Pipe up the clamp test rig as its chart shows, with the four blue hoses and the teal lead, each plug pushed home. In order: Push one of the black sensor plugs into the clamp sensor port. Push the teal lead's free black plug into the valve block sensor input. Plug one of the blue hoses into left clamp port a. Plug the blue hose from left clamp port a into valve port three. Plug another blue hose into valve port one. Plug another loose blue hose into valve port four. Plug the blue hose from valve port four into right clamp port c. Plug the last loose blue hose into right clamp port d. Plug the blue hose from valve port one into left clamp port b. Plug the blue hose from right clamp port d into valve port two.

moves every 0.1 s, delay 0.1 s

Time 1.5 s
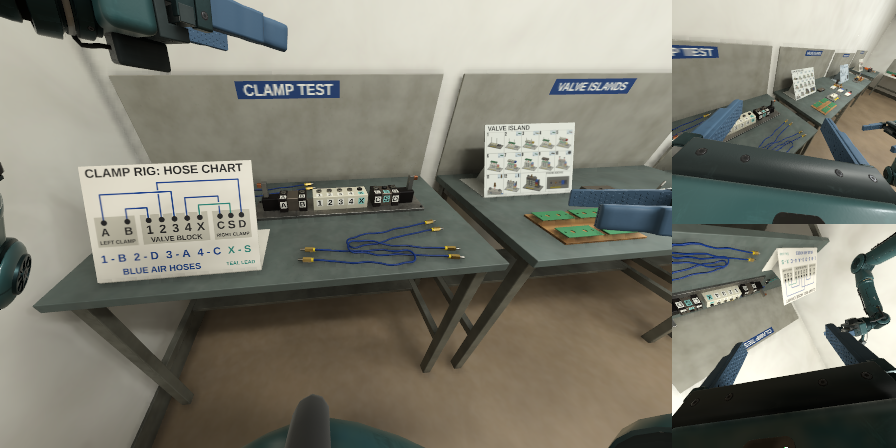C536 R567529300420525554441473424110e620588252 L478493331565517574575503434110e400546290

hold
R500498500 L500498500
R500492500e500492500 L500492500e500492500
R500484500e499484500 L500484500e500484500
R500477500e500477500 L500477499e500477500
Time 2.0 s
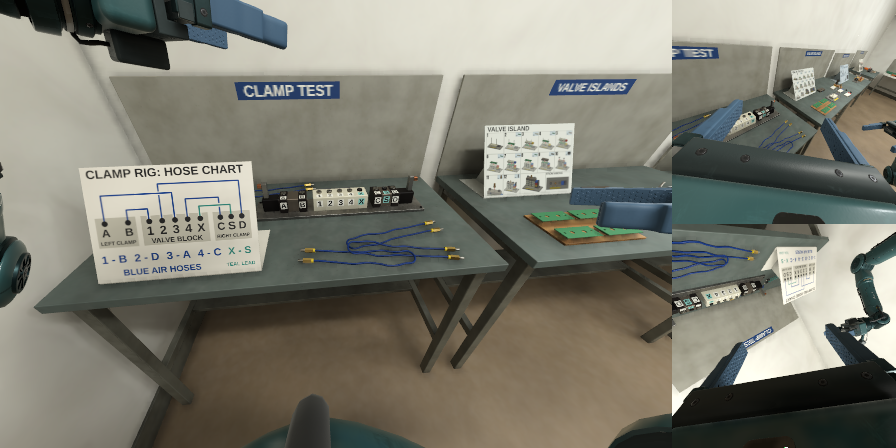C536 R567529300420525554441473424110e621588252 L478493331565517574575503434110e400547290

R500473500e503472501 L500472500e501473501
R500473500e503473501 L500472500e501473501
R500476500e501476501 L500476500e501476500
R500478500e500478500 L500478500e500478500
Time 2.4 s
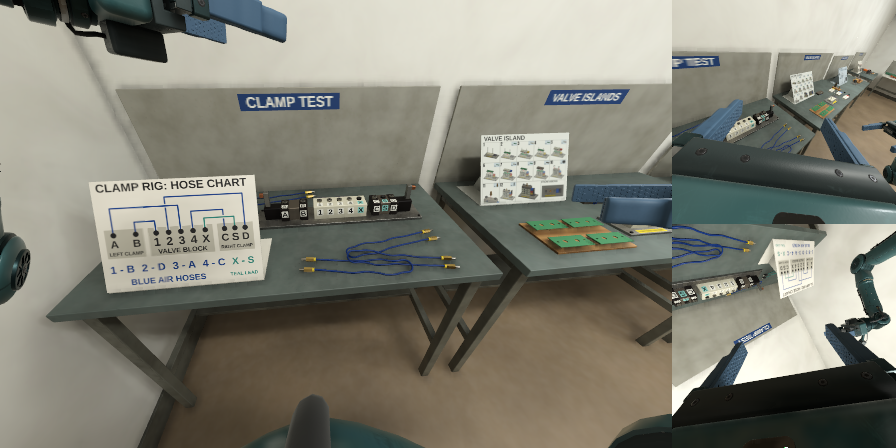C536 R567528300420525554441474424110e622587253 L478492331565517574575503433110e400546290

R500478500e500478500 L500479500e500479500
R500480500e499480500 L500480500e500480500
R500480500e499480500 L500480500e499480500
R500484500e497484498 L500483500e498483499
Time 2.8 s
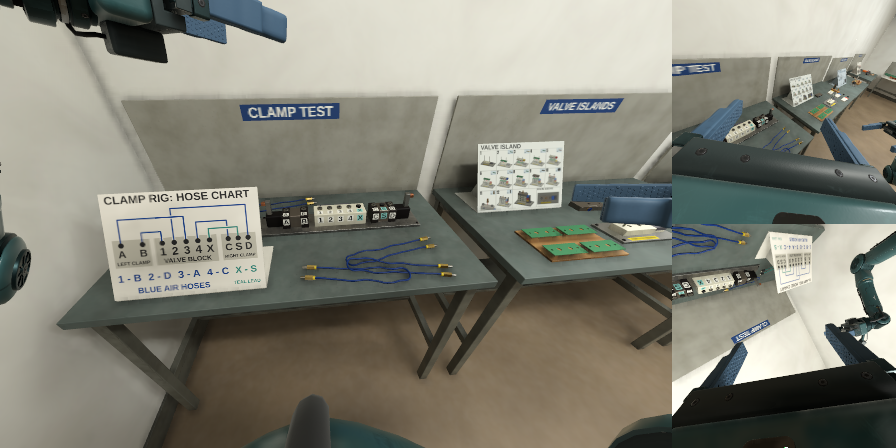C536 R567528300420525554441474424110e622587253 L478492331565517574575503434110e400546290

R500490500e496490498 L500491500e498490498
hold
hold
hold
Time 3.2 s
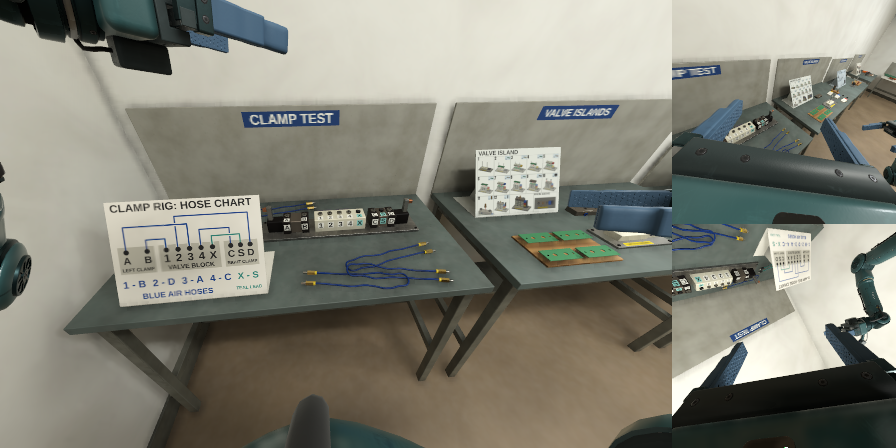C536 R567530300420525554441473424110e620588252 L478494331565517574575503434110e400546290

hold
L500499500
R499500500
R497499499500498501500
R493496497499495503500
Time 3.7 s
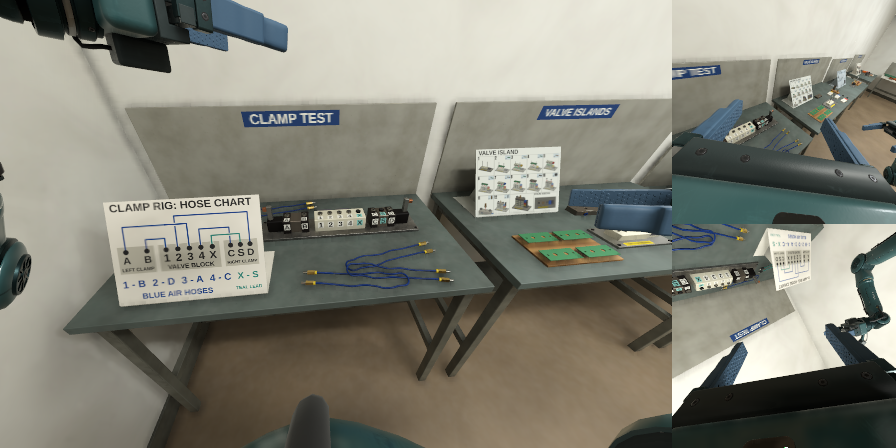C536 R567529300420525554441474424110e620588252 L478494331565517574575503434110e400546290

R489493495499493505500
R485491493499490506500
R481488491498487509500e501497504
R480485488496484511500e502496504
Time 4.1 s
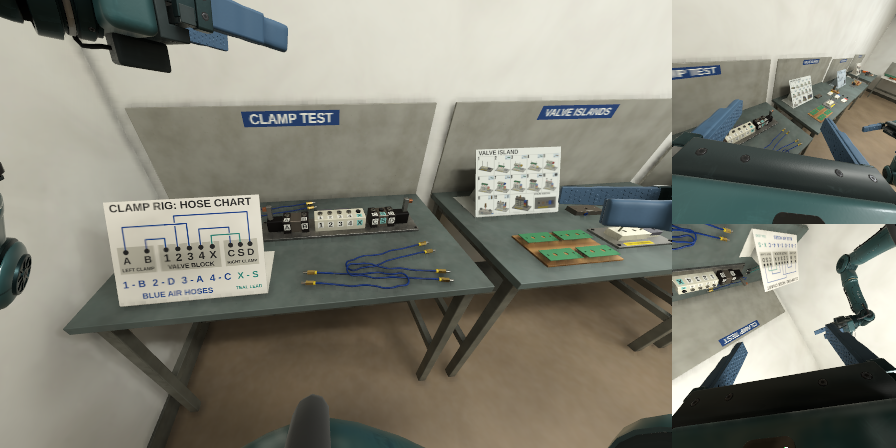C536 R563527298413521545450469419110e620587254 L478494331565517574575503434110e400546290

R479481486495482513500e502496505
R479477484493481515500e501496508
R481473484490479518500e501496508
R485470485488478520500e500497509
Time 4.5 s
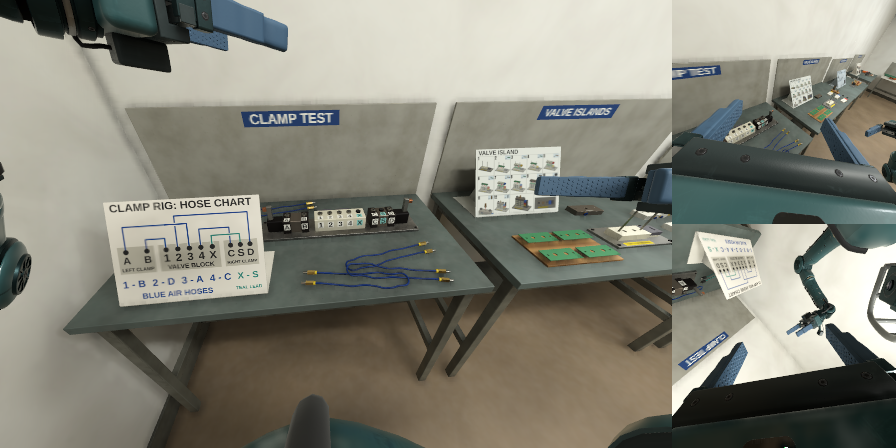C536 R554519292402506521479456413110e621585256 L478494331565517574575503434110e400546290

R489465487485478522500e501495509
R493462492481479523500e501494509
R498459499477479524500e501493510
R502458508474480524500e501493511
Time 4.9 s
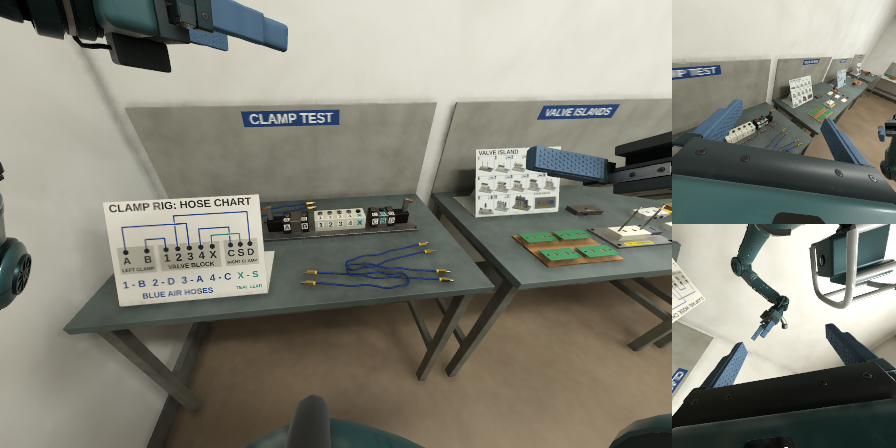C536 R549505287403478491521438425110e622583260 L478494331565517574575503434110e400546290

R505459518470481524500e501492511
R507461529467483523500e501490511
R507464540464485521500e502489511
R505471549461487519500e502488511
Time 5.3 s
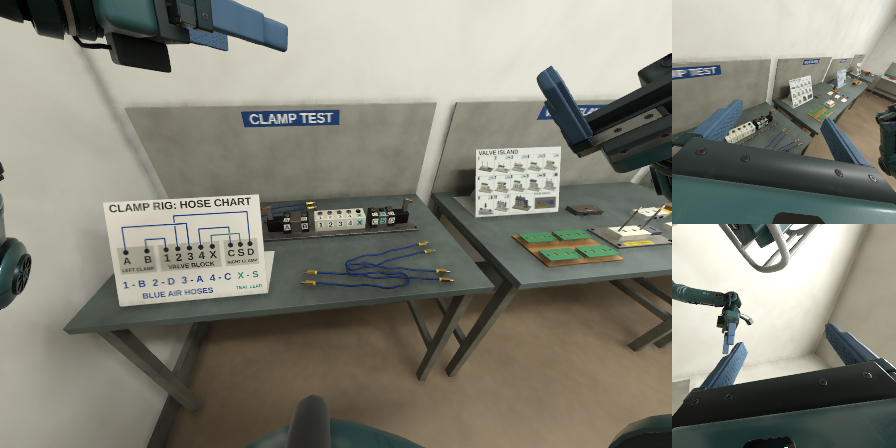C536 R551488294421441483561428466110e622579265 L478494331565517574575503434110e400546290

R501479557457489516500e503487511
R496491561456491512500e503486510
R490504565453492508500e504483509
R484518564452494504500e504482508
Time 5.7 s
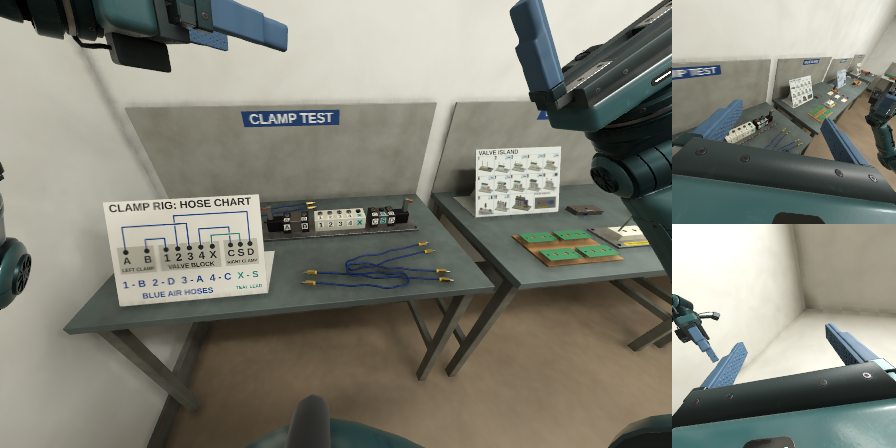C536 R552478316438423512578440519110e623573270 L478493331565517574575503434110e400546290

R480530557454496499500e504483506
R479540547455497495500e505483504
R483546536459499493500
R487550526461501491500
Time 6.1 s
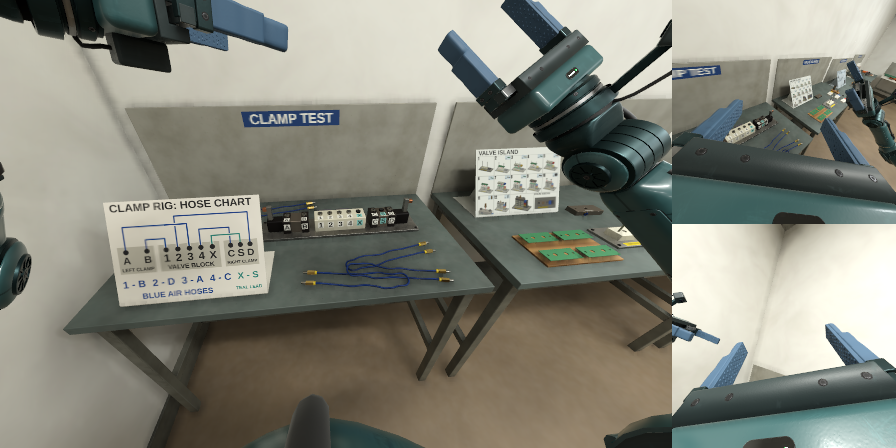C536 R544489340435445552575466557110e625565273 L478494331565517574575503434110e400546290

R492550517465503490500e506486498
R498549509468505489500e504489498
R503547503472506489500e504490497
R508543499474508489500e504488497
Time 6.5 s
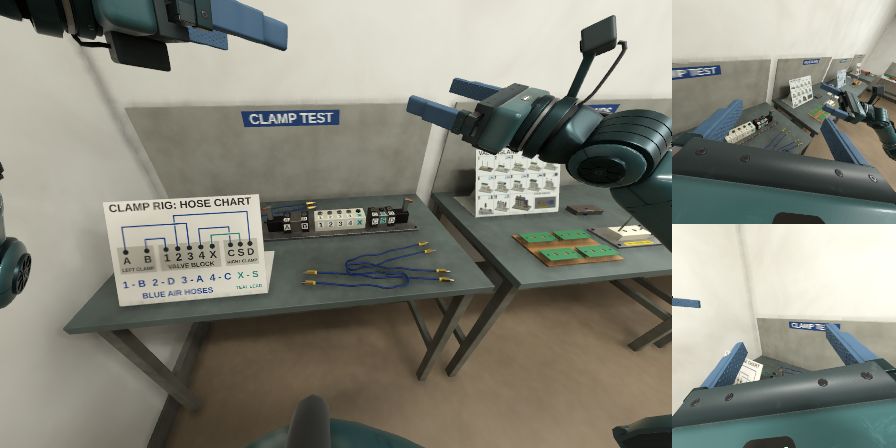C536 R540510348433487573574489566110e627560272 L478493331565517574575503434110e400546290

R512540496477508490500e504492496
R515536494479509490500
R516534492481509490500
R516527491484508491500
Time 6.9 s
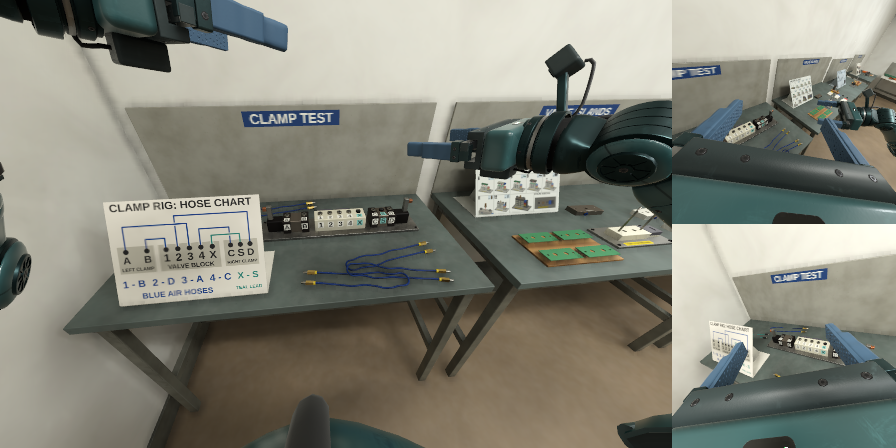C536 R544527347442523578580499560110e629556270 L478493331565517574575503434110e400546290

R517525490485508492500
R516521490487507493500
R514518490489506494500e500497499
R512514492491506495500
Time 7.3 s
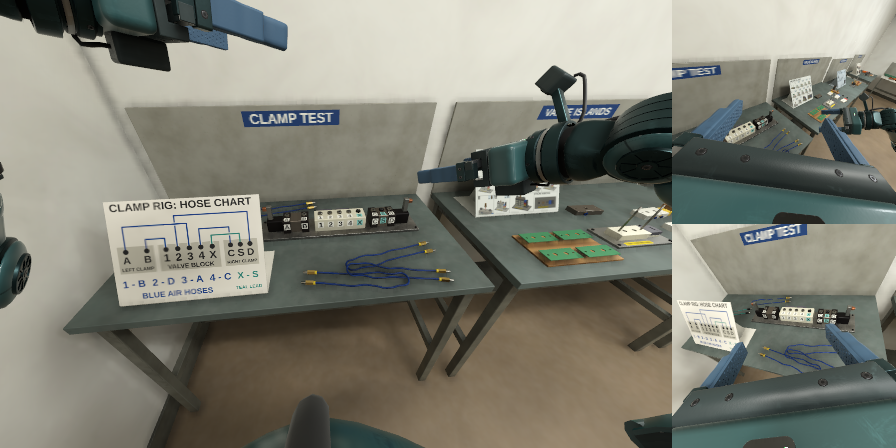C536 R551538343455546577587501550110e630552268 L478493331565517574575503434110e400546290

R510511493493505496500
R508508495495503497500
R505505497497502498500
R502502499
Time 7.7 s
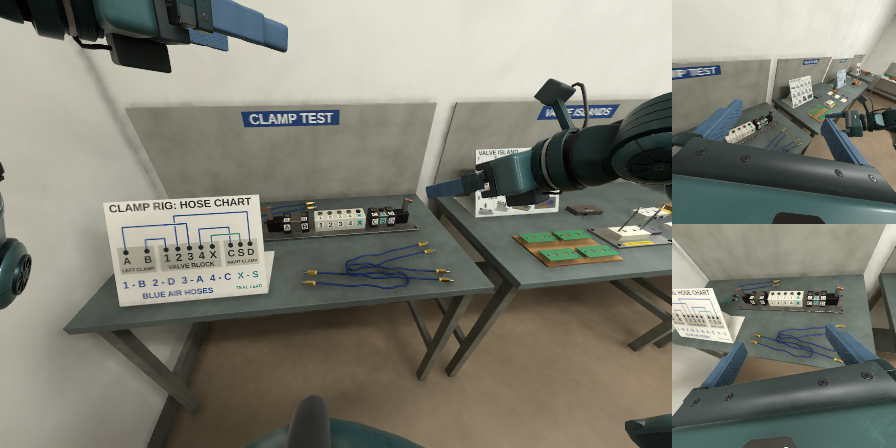C536 R555543340463556574590501544110e631552268 L478494331565517574575503434110e400546290

hold
hold
B501500501
B505498507
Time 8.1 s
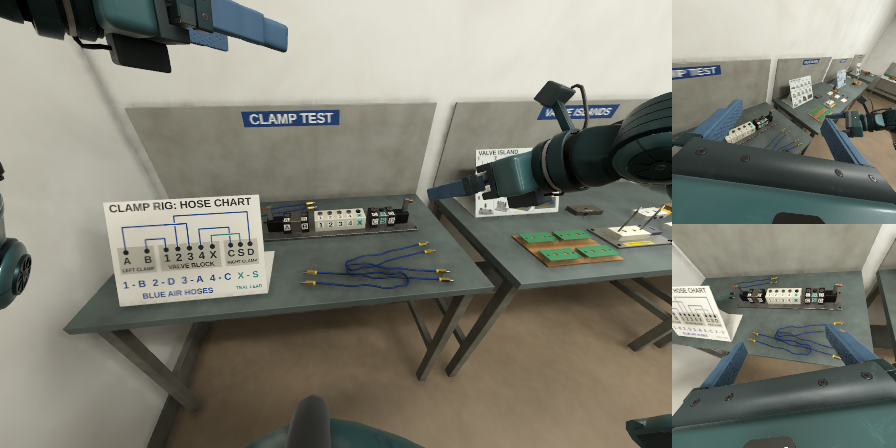C536 R555543340464557574590500543110e631551268 L478494331565517574575503434110e400546290

B511494518
B519491530
B527488541
B535486551
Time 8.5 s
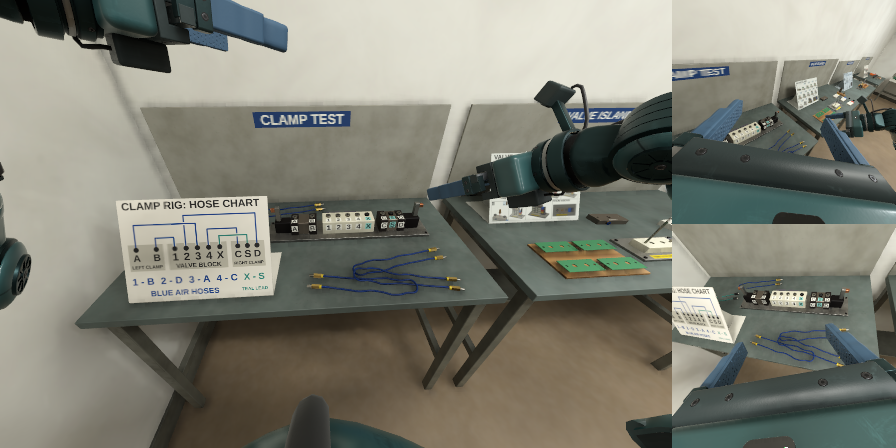C536 R555543340464557574590500543110e631552265 L478493331565517574575503434110e400546290

B541483561
B546481569
B548480573
B551480577
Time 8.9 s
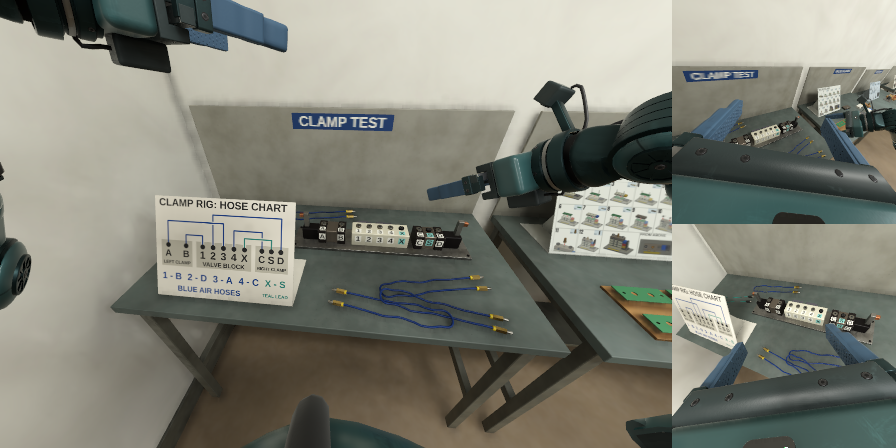C536 R555543340464557574590500543110e631552262 L478494331565517574575503434110e401546290

B553480580
B555479582
B554479582
B553479579
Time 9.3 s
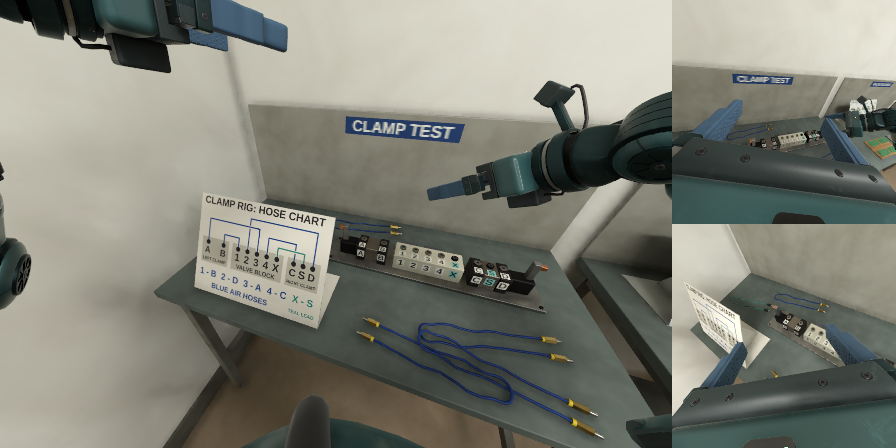C536 R555543340464557574590500543110e631552261 L478494331565517574575503434110e401546290

B550480575
B546481569
B541483562
B535485553
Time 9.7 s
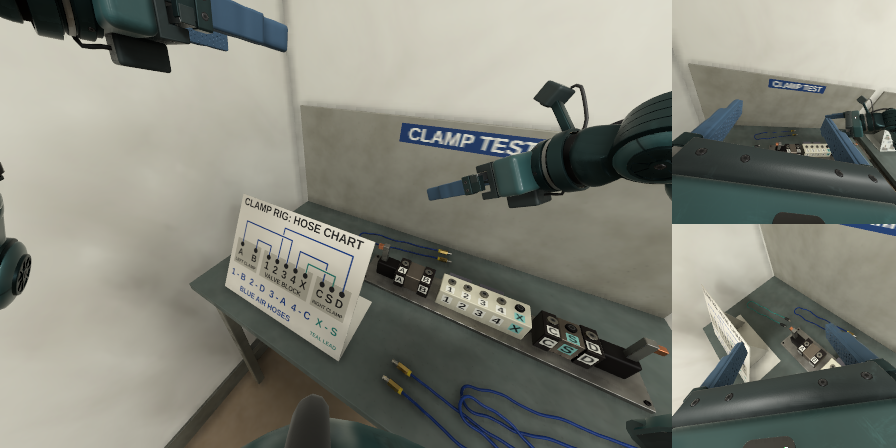C536 R555544340464557574590500543110e631551263 L478494331565517574575503434110e401546290

B528488543
B521491533
B513494521
hold
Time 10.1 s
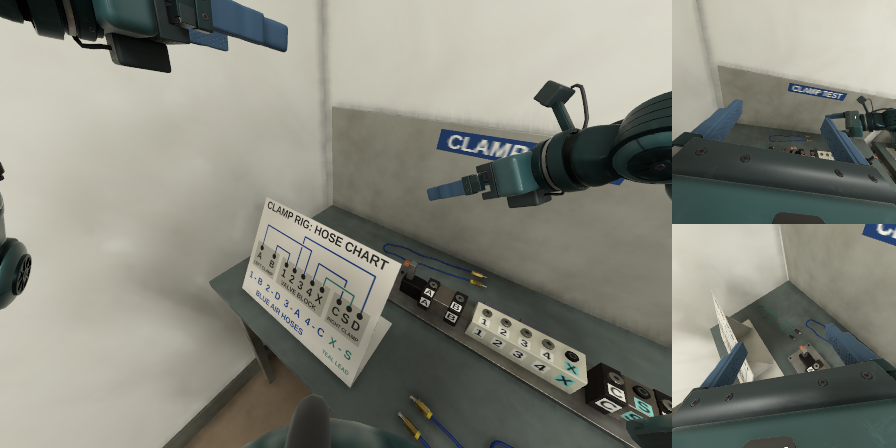C536 R555544340464557574590500543110e631551266 L478494331565517574575503433110e400546290

hold
hold
hold
hold
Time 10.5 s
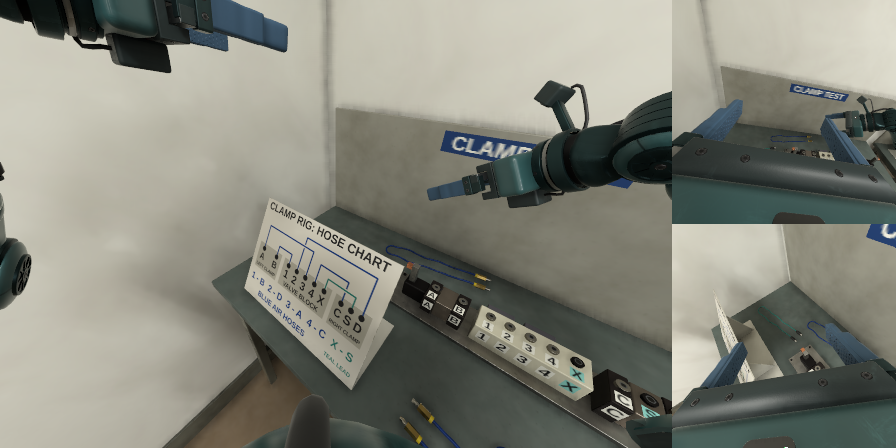C536 R555543340464557574590500543110e631552268 L478494331565517574575503434110e400546290

hold
hold
R499505502498502503460
R499511506495506507460
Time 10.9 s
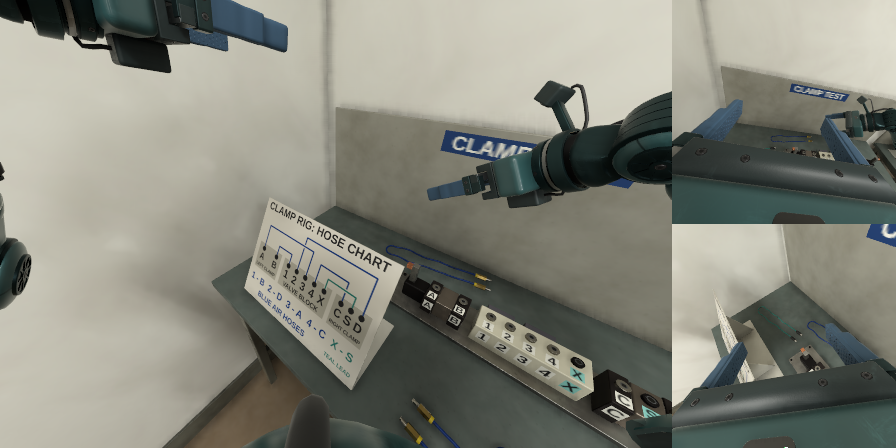C536 R555543340464557574590501543110e631551268 L478494331565517574575503434110e400546290

R498520511490511513460
R497526515487515518460
R496533518484518522460
R496537520482521524460
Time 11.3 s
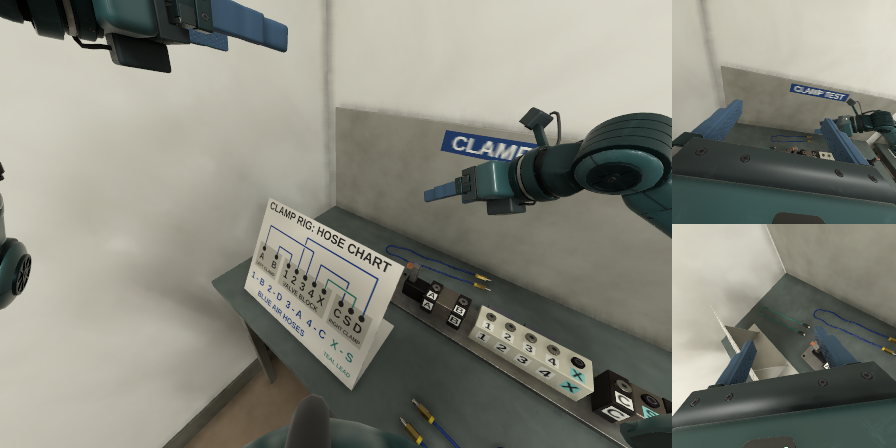C536 R554552345464561571593525525078e629555270 L478494331565517574575503434110e400546290

R495538521481523524500
R495538520481523523500
R495538521481524522500
R496538521482525521500
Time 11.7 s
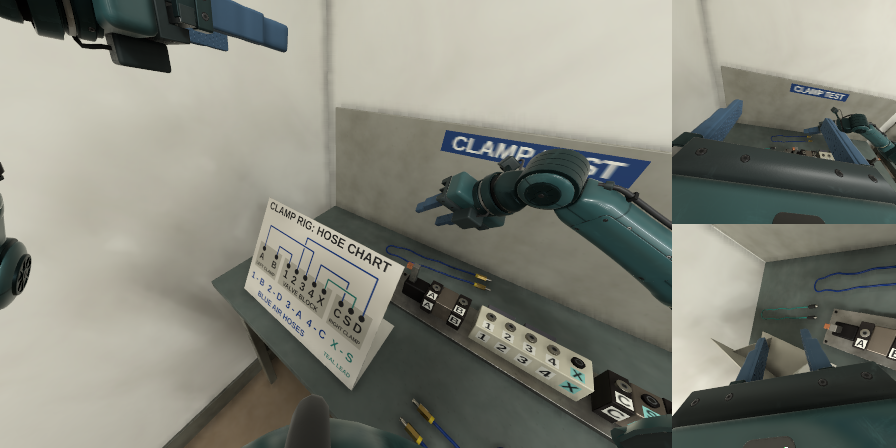C536 R552568354464568564580558484042e624564275 L478494331565517574575503434110e400546290

R496537520482525521500
R496538520482526520500
R496538521482527519500
R495538521482527519500
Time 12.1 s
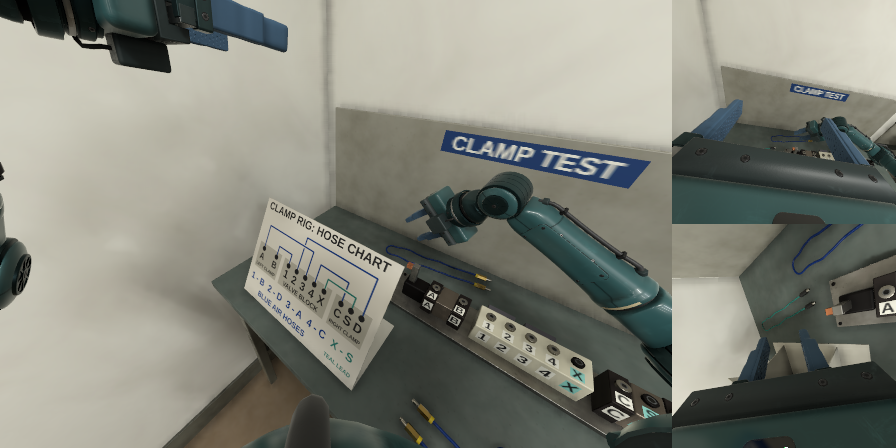C536 R551584363465574558547567443042e617574280 L478494331565517574575503434110e400546290

R496538520482528518500
R496538520482528517500e478516511
R496537520483528516500
R496536521483529516500
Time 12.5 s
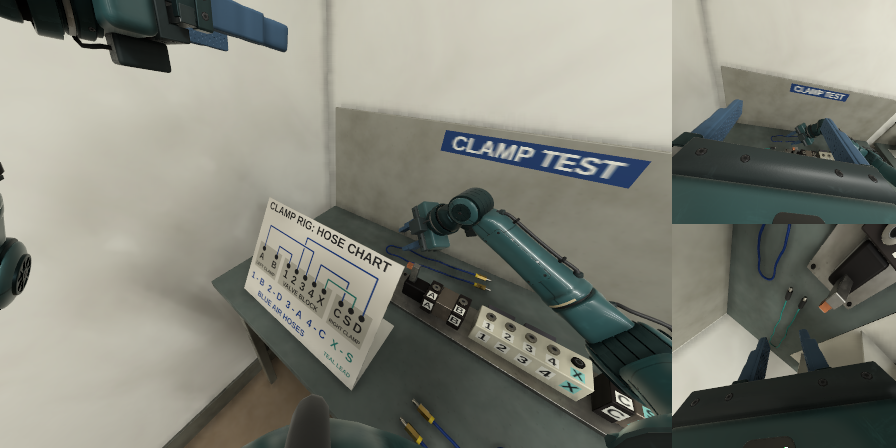C536 R549600372466580550502554416042e607582285 L478493331565517574575503434110e400546290

R496536521484530515500
R496537522484531514500
R497537521484531513500
R497536521484531513500
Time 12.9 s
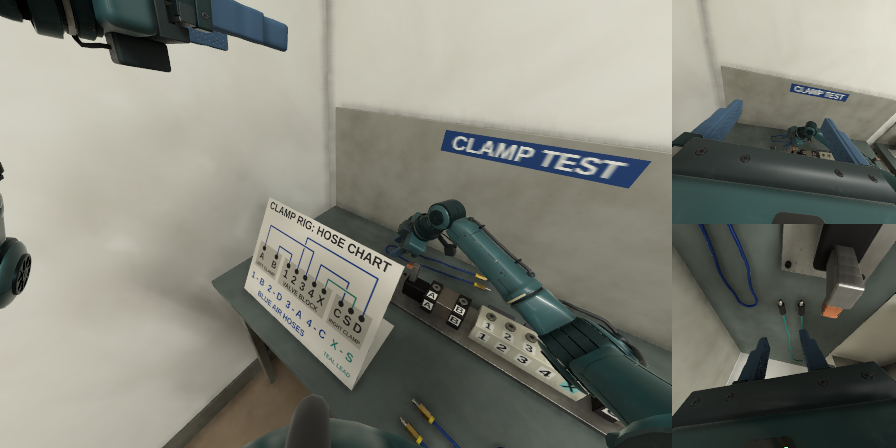C536 R547616381468584543455527415042e595588289 L478493331565517574575503434110e400546290

R497533520486530511500
R497529517488527509500
R498517511493516505500
R500506504497506502500
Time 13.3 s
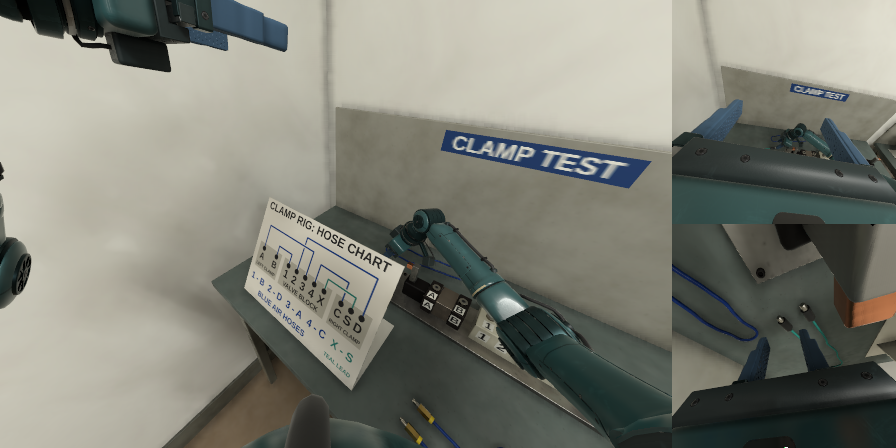C536 R545630388471588537423501437042e582589295 L478493331565517574575503434110e400546290

R501499501500501500500
hold
R500500501
R497505503
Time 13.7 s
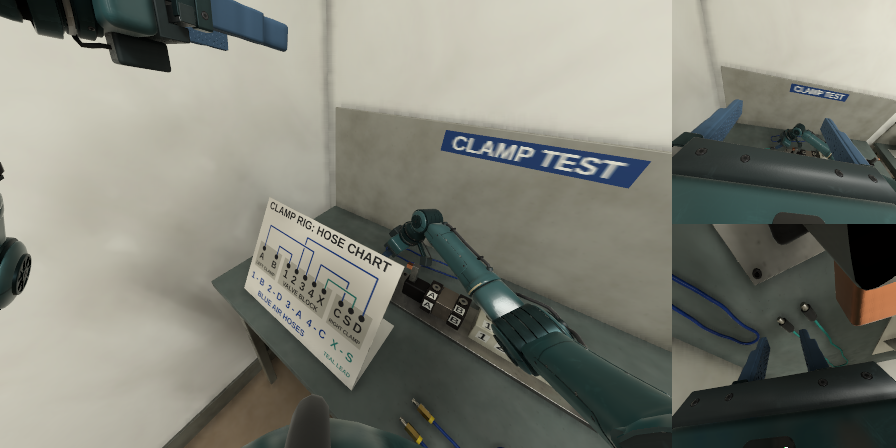C536 R545630389471588537421500438042e581589296 L478493331565517574575503434110e400546290

R493509507
R488516510501500500500
R485521512
R487522510
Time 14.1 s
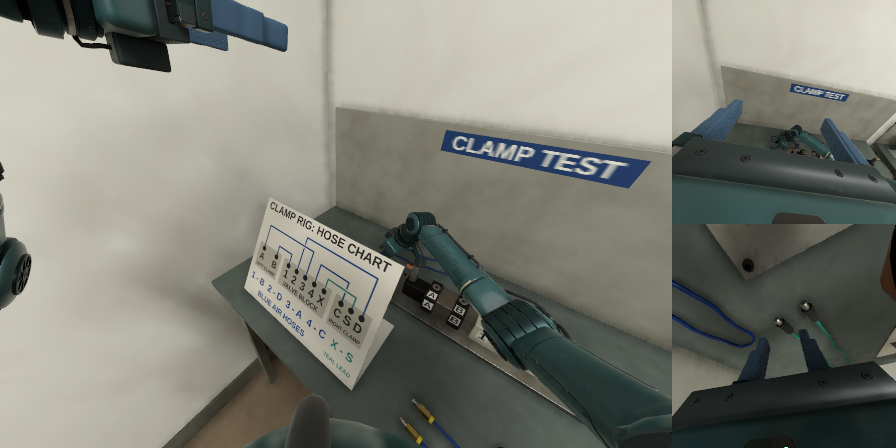C536 R542635392471588537421500438042e577588298 L478493331565517574575503434110e400546290

R493518506
R498516502
R500513501
R500509500
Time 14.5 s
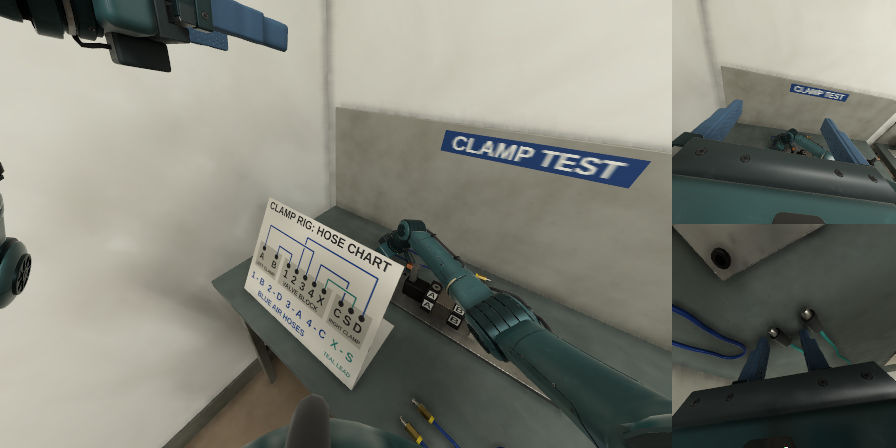C536 R539642394471588538421500438042e571587301 L478493331565517574575503434110e400546290

hold
R500509500500500499500
hold
R500508500500500499460
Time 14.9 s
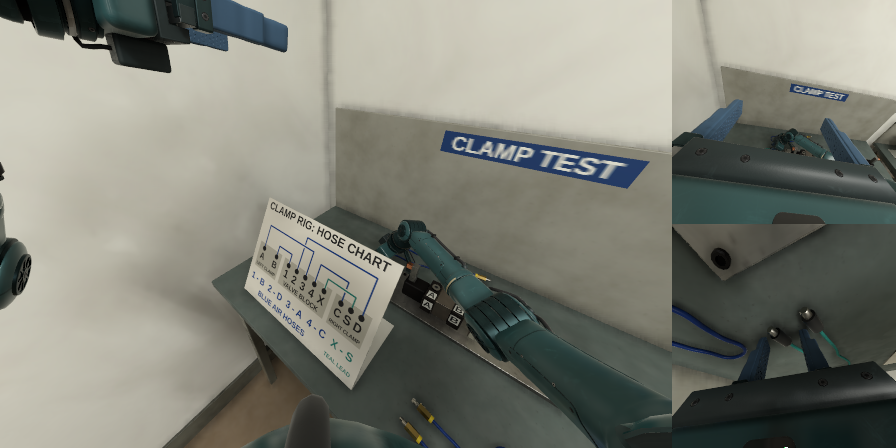C536 R539642395470588538422500438042e570587301 L478493331565517574575503434110e400546291

R500504500500500499460
R502500501500500499463
R503499502
R501499501501501499500
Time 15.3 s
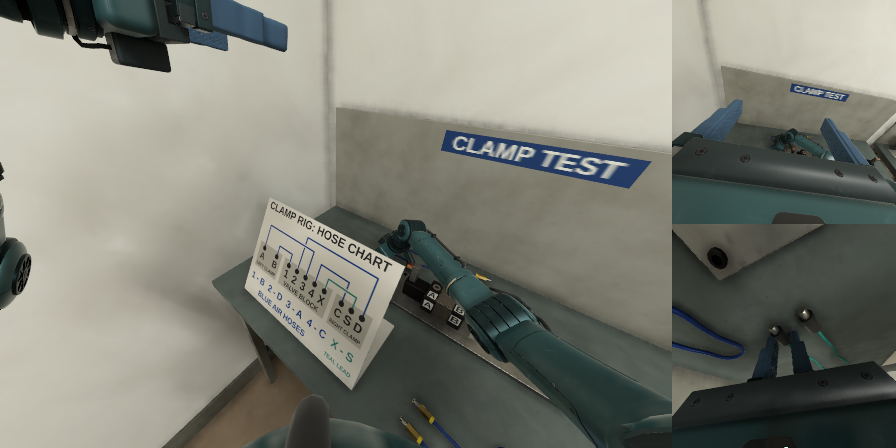C536 R539642394470588537422500438015e571587300 L478493331565517574575503434110e400546290

hold
hold
hold
hold
R501495500e505497501
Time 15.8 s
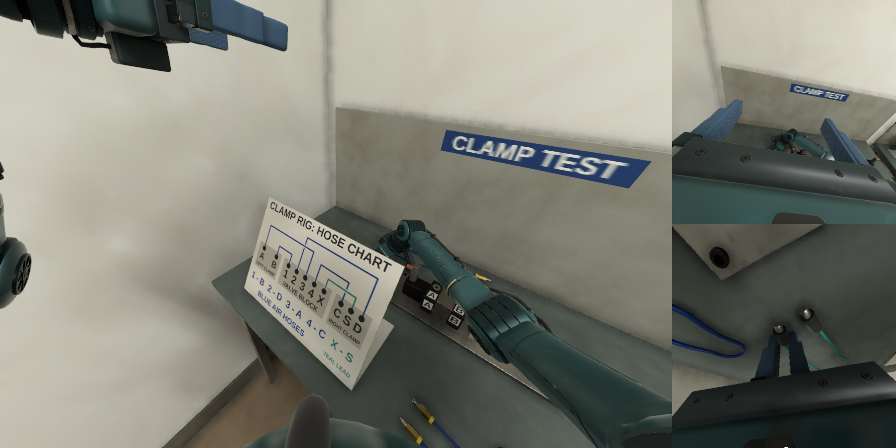C536 R539641394471588538421501438013e571587300 L478493331565517574575503434110e400546290

R503490499
R510486498
R517486496
R529489496
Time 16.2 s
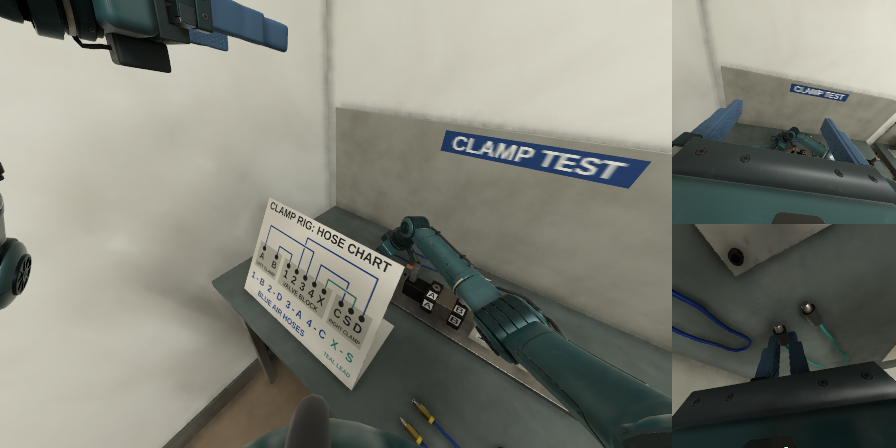C536 R541637393471588538421501438013e574587299 L478494331565517574575503434110e400546290

R540494496
R546498495
R545499492499500500500
R542500486499501500500
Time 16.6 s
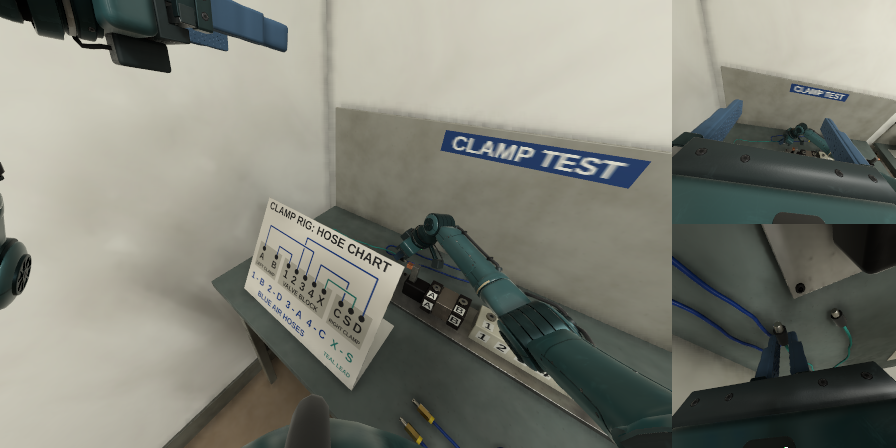C536 R558635391471588538421501438013e583587296 L478494331565517574575503433110e400546290

R541500480
R539501474500502500500e533506473
R538500472500503501500e534505471
R537500471
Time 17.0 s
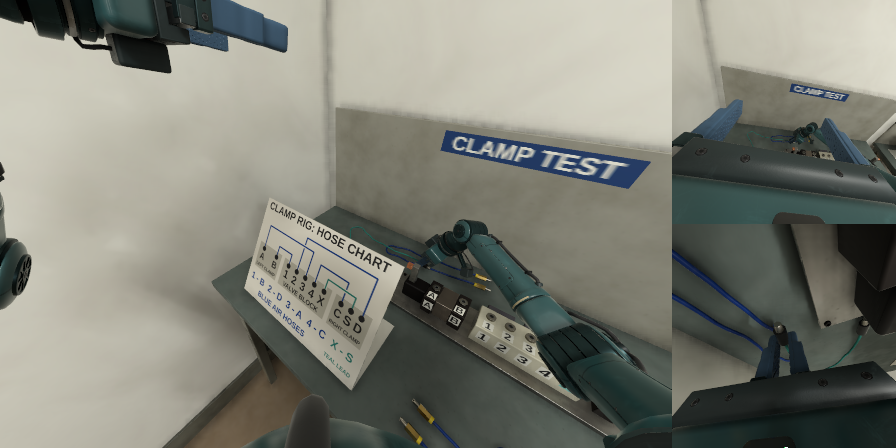C536 R575635383472588539420501440013e595589288 L478494331565517574575503433110e400546290

R537501471499502500500
R537501472499502500500
R538501472500503500500
R538500471
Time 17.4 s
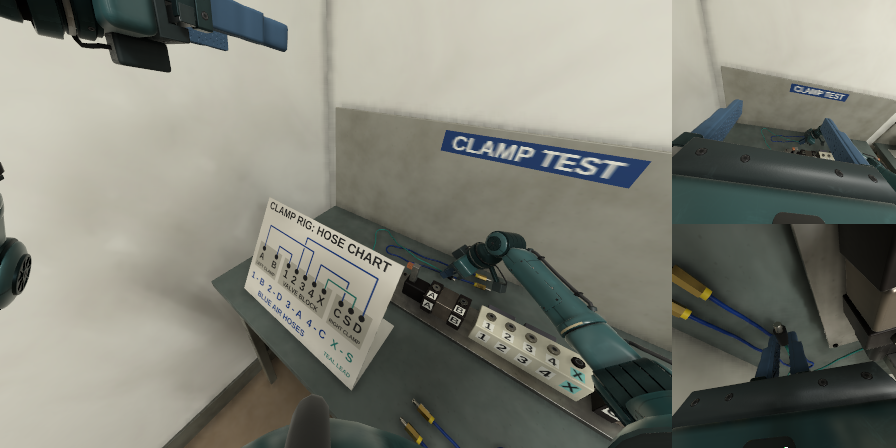C536 R590635371473588539418501443013e607590276 L478493331565517574575503433110e400546290

R537500471500502500500
R537501472499502500500
R537502471499502500500
R538502471500502500500
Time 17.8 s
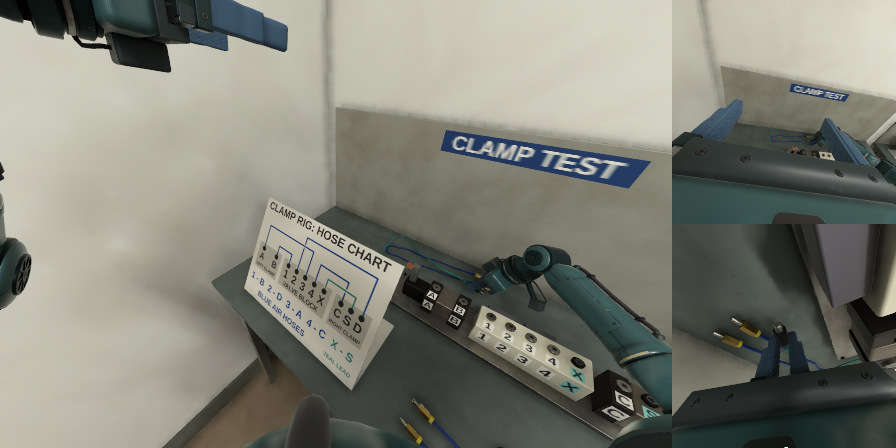C536 R606635359475588540416501445013e617588263 L478493331565517574575503433110e400546290

R537502471500502501500
R537502471
R537503471499501500500
R538503471499502500500
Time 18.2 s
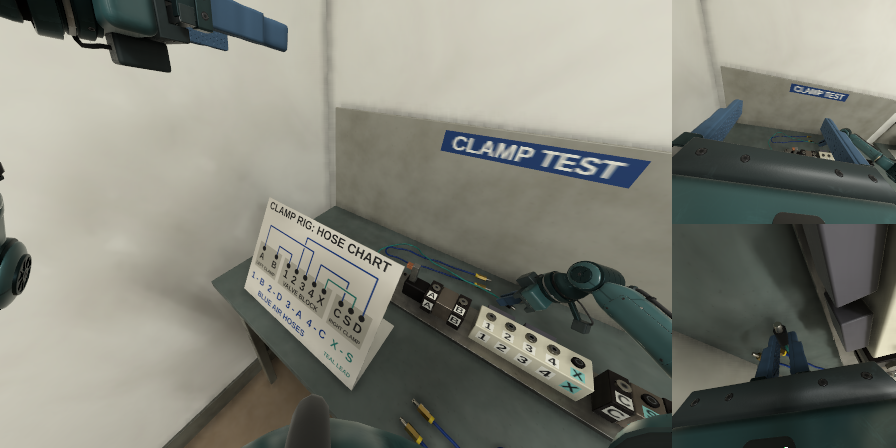C536 R622635347475588541415500447013e623584252 L478493331565517574575503433110e400546290

R538502471
R538502471500502500500
R537503471
R536503471
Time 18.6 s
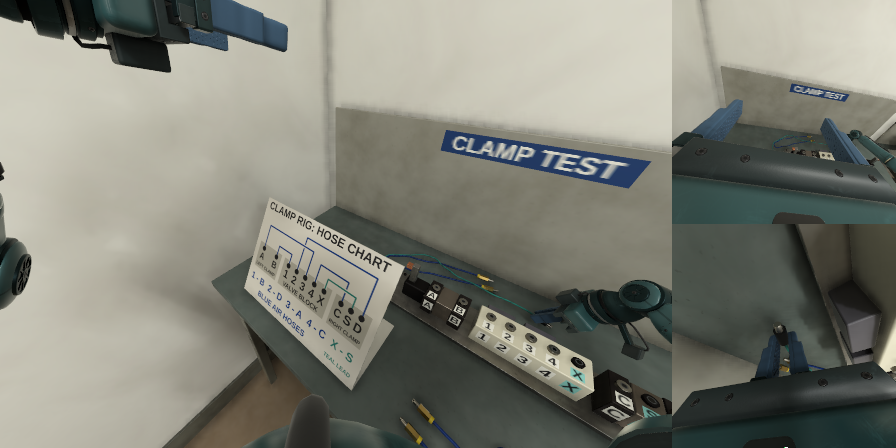C536 R638636335476588542414500449013e627580243 L478493331565517574575503433110e400546290

R537502471499502500500
R537502472
R537502472500502500500
R537502471500503499500
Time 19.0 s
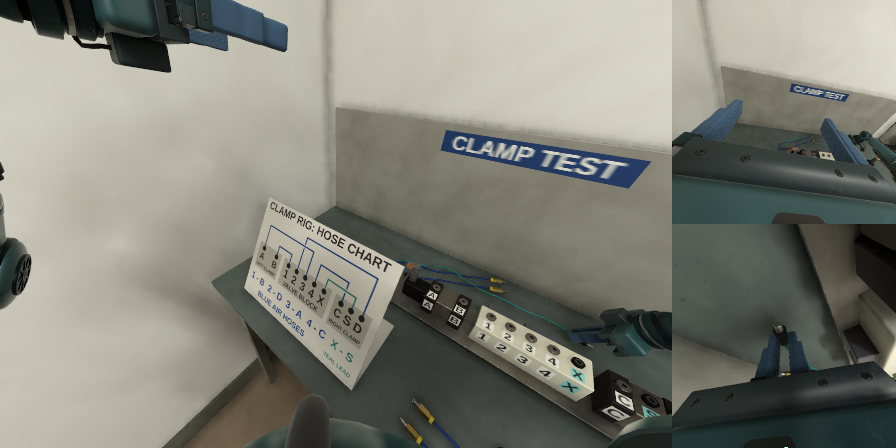C536 R653637323477588542413500451013e628578237 L478494331565517574575503433110e400546290

R537503470499505499500
R537502471499509500500
R538502471500512500500
R537502471500513499500
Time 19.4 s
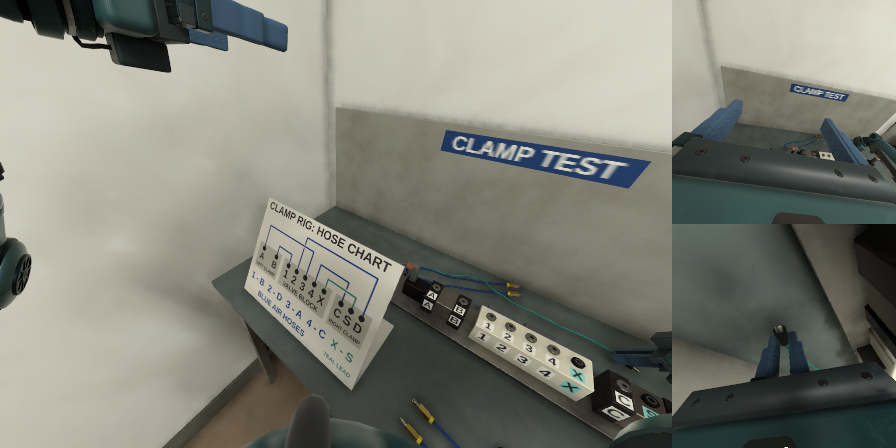C536 R669638311481588544408500460013e628577234 L478494331565517574575503433110e400546290

R534502473500512499500
R523501482
R510501494500500500500
R493500510499492500500
